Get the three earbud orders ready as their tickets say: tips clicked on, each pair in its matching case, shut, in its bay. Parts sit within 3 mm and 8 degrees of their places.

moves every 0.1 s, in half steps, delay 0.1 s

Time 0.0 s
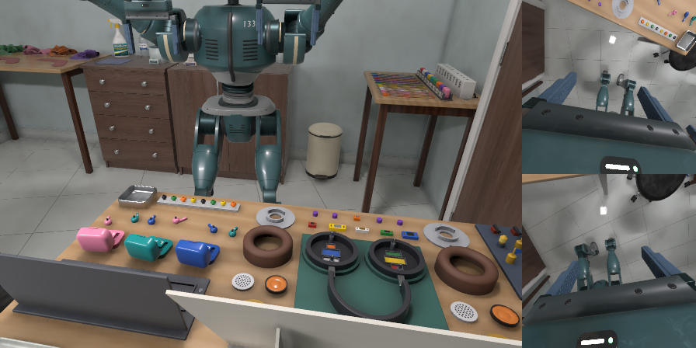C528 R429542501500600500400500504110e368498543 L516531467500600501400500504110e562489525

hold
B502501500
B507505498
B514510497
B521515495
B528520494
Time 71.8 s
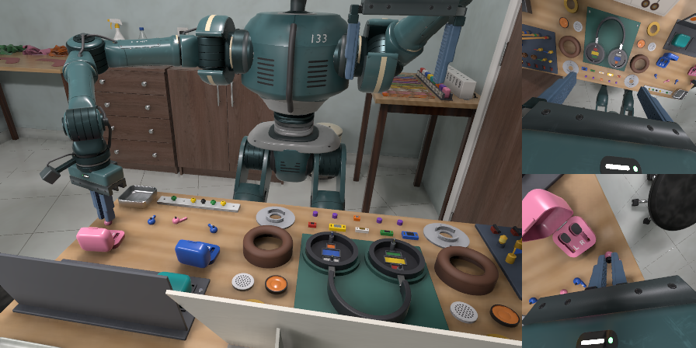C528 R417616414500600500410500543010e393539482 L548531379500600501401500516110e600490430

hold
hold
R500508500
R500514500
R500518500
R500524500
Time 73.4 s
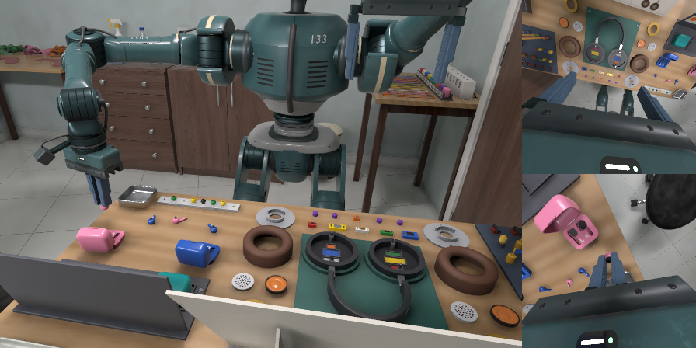C528 R417607414500600500410500543010e393536483 L548531379500600500401500516110e600490431

R505492468500518500500
R510484433500536500500
R512480419500542500500
R511482427498540501500
R507488457498524501500
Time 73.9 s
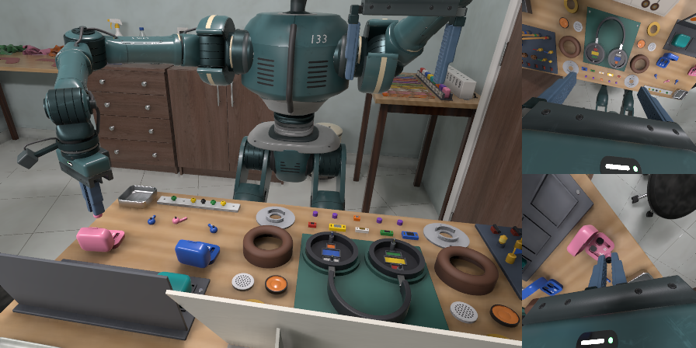C528 R419603397500600500428500569010e398535470 L548531379500600500401500516110e600490431

R503496486
R500500500500502500500
hold
hold
hold
hold
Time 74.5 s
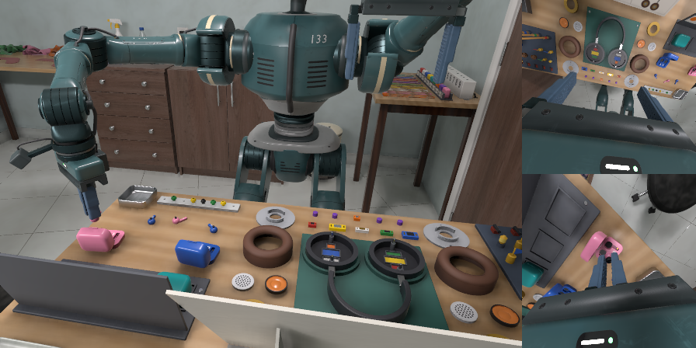C528 R419602397500600500429500570010e399534468 L548531379500600501401500516110e600490431

hold
R498502501
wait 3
R499518498500490500500
R498538497500480500500
R501548497500484500500
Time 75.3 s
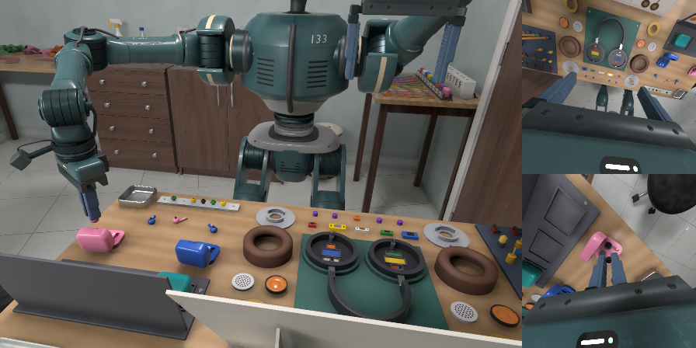C528 R419605397500600500425500566010e399536467 L548531379500600500401500516110e600490431

R501548497498492501500
R500538500
R500526500
R500514500
hold
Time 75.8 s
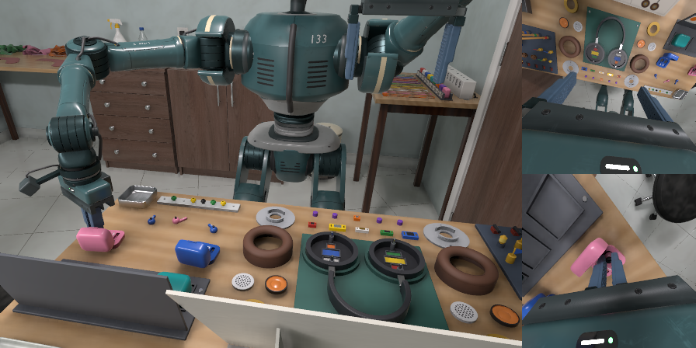C528 R419615397499600500422500562010e400540466 L548531379500600500401500516110e600490431

hold
hold
R500502500
R500504500
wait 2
R500504500502500499510
R500504500502500499506
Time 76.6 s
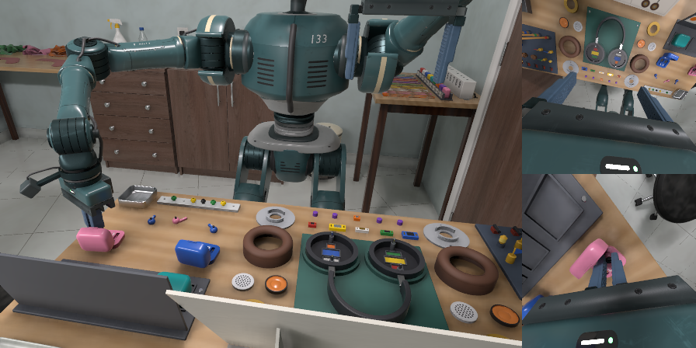C528 R419616397500600500422500562010e400540466 L548531379500600500401500516110e600490431

hold
hold
hold
hold
R500486500
R504474502500502500504
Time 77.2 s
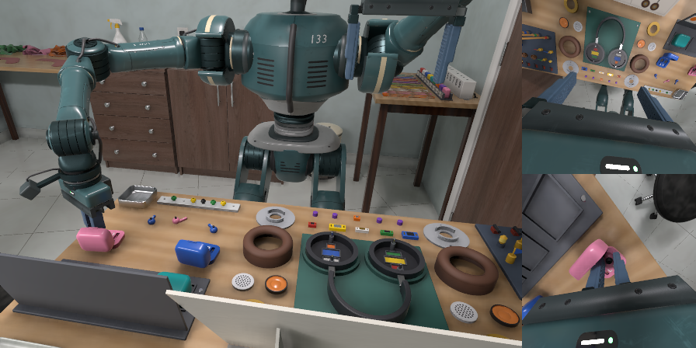C528 R419614397500600500422500562017e400540466 L548531379500600501401500516110e600490431

R524470517500512500500e493480514
R548474535500524500500e491478518
R565484550498534501500
R573496557500540500500
R576500557500540500500
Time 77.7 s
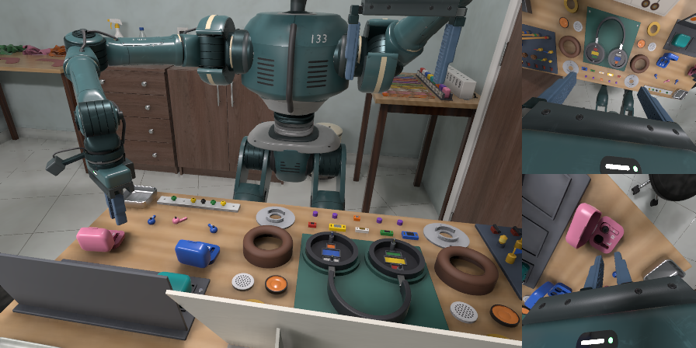C528 R434610408500600500442500581020e398536471 L548531379500600501401500516110e600490431

R578500558500540500500
R578500558500542500500
R578500558500542500500
R578500558502542499500
R577500556502542499500e510496479
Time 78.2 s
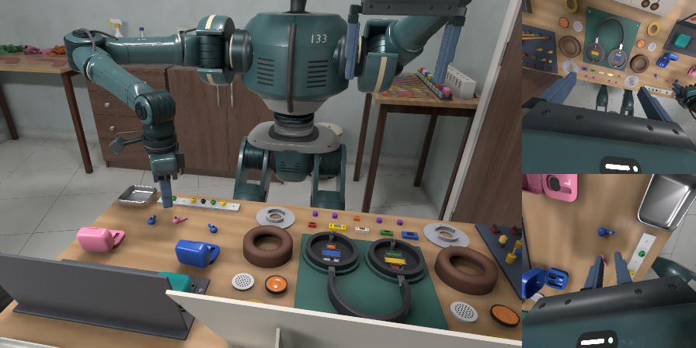C528 R456609425500600500477500597020e398536470 L548531379500600501401500516110e600490431

R577500559500542500500e515496473
R572500555500538500500e519498468 Le502502499
R544500533500524500500
hold
R501502502
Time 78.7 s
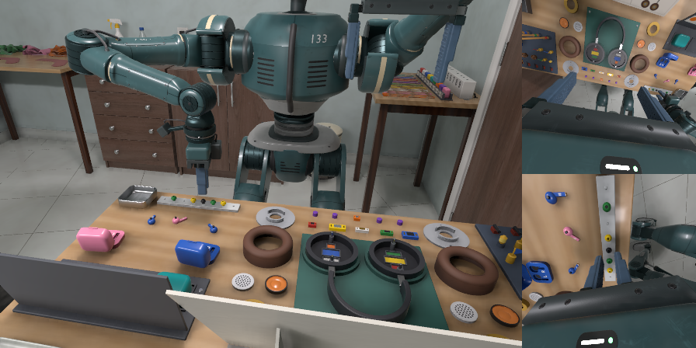C528 R468609434499600500499500600020e402535463 L548531379500600500401500516110e600490430

hold
R500504500
R499526498
R499546498
R500540500
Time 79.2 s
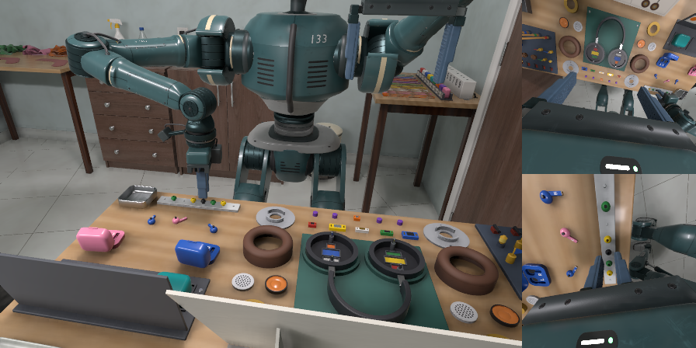C528 R468615434500600500499500600020e402538462 L548531379500600501401500516110e600490430

R499522498
hold
hold
hold
R500500500499500498490
hold
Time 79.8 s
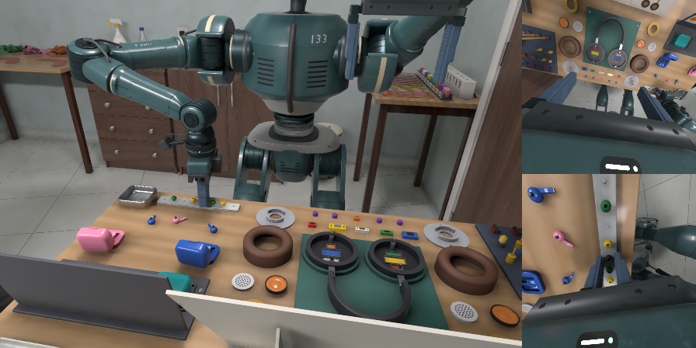C528 R468617434500600500499500600019e402540462 L548531379500600501401500516110e600490430

hold
hold
R500488500500500500490
R500468500
R502458499
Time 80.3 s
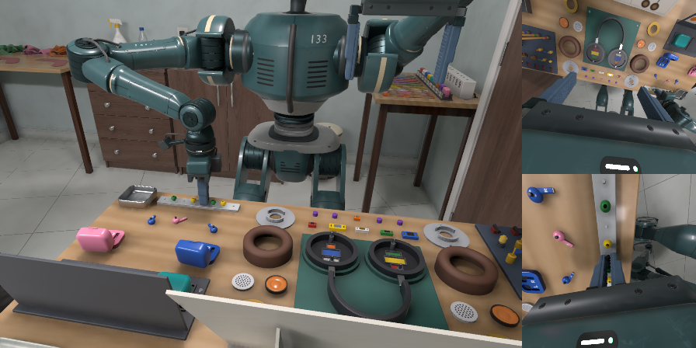C528 R468617434501600500499500600006e402539463 L548531378500600501401500516110e600490430

R502456499
R501480502
hold
hold
hold
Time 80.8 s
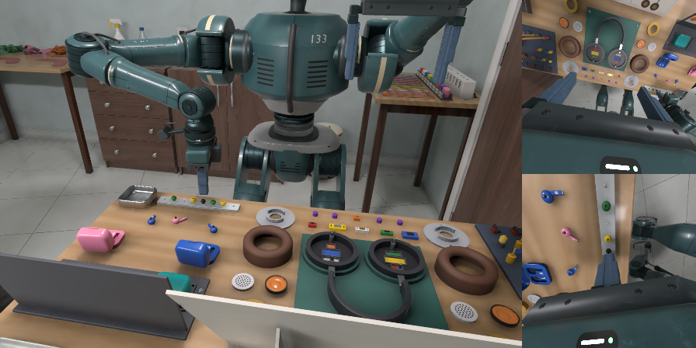C528 R468611434500600500499500600000e402537464 L548531379500600500401500516110e600490430

R500500500500500500520
hold
hold
hold
hold
hold
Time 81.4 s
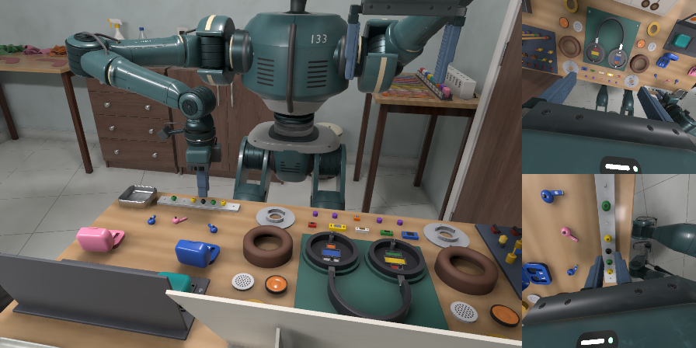C528 R468611434500600500499500600020e402537464 L548531379500600501401500516110e600490430

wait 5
R502500499
hold
hold
R500520500
R500536500
R499532498
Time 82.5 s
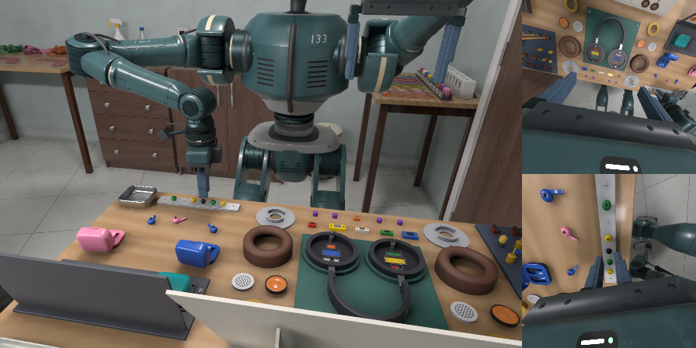C528 R468615434500600500499500600020e402539463 L548531379500600500401500516110e600490430

R499520498
R500508500
hold
hold
R500500500503500501500
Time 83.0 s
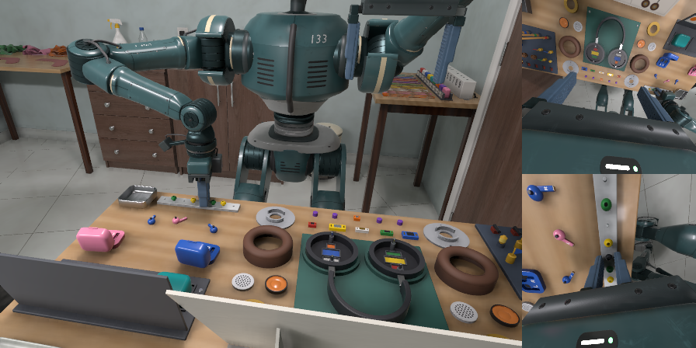C528 R468617433500600500499500600020e402540462 L548531379500600500401500516110e600490430

R501500502506500501500
hold
hold
hold
R498500501500500500490
hold
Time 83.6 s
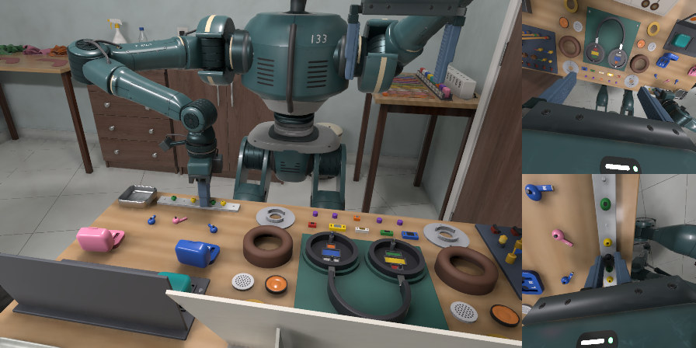C528 R468617434500600502499498600015e403540462 L548531379500600501401500516110e600490430

hold
R499500498500500500497
hold
hold
R500488500
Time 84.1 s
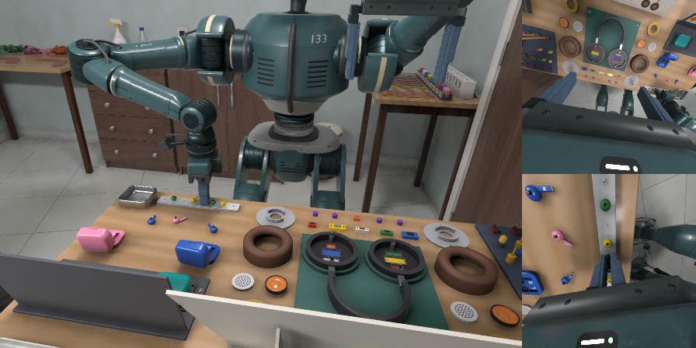C528 R468617434500600502499498600008e403540462 L548531379500600500401500516110e600490430

R500468500
R500458500
R501472502
R500490500502500499495
hold
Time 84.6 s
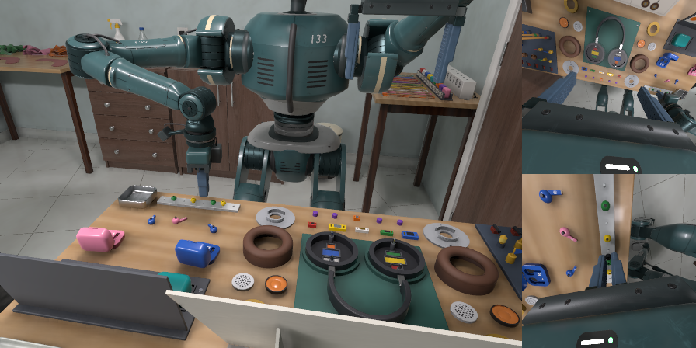C528 R468611434500600502499498600010e402537463 L548531379500600501401500516110e600490430

hold
hold
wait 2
R477492467498498501500
R454482432496498501500
R443480420496498501500e492486513
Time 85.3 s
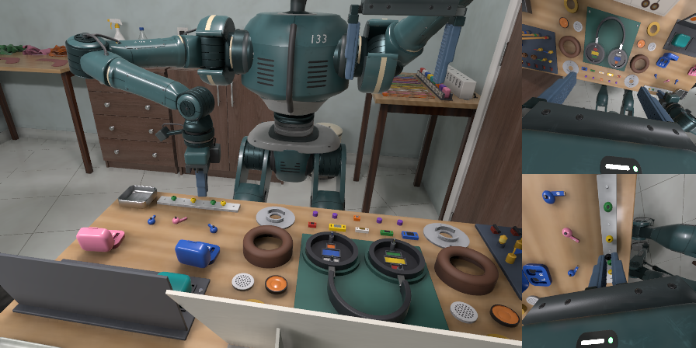C528 R465609429500600502498498600010e401537464 L548531379500600500401500516110e600490430

R448484427497496499500e499486503
R470490455
R490498485
hold
hold
